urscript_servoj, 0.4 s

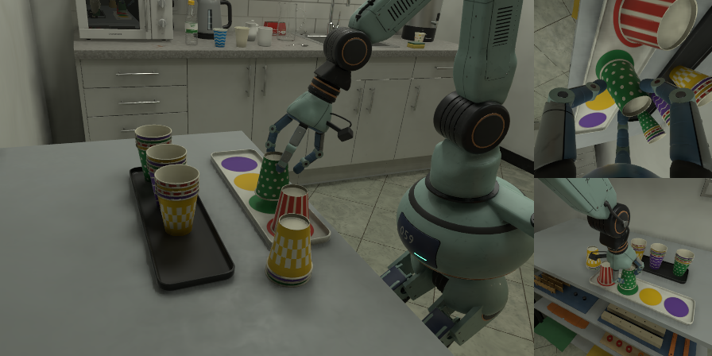R joints 7 -7 132 4 21 -5, 394 -50 950, 41 -5 -91, 91 -9 41, 54, tips 0 -35 147, 31 18 147, -30 17 146. Torso joints 181. Base. Camera 756 667 1306, -37 -82 -44, -92 38 7
servoj([0.1288, -0.1241, 2.2961, 0.0729, 0.3589, -0.0838])
rq_move(157)
set_thumb([0.000, -0.035, 0.147])
set_index([0.031, 0.018, 0.147])
set_middle([-0.030, 0.017, 0.146])
set_torso([0.181])
set_base([0.000, 0.000, 0.0000])

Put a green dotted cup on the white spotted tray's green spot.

servoj([0.1290, -0.0801, 2.3351, 0.1271, 0.2586, -0.1350])
rq_move(153)
set_thumb([0.000, -0.042, 0.147])
set_index([0.032, 0.021, 0.146])
set_middle([-0.032, 0.021, 0.146])
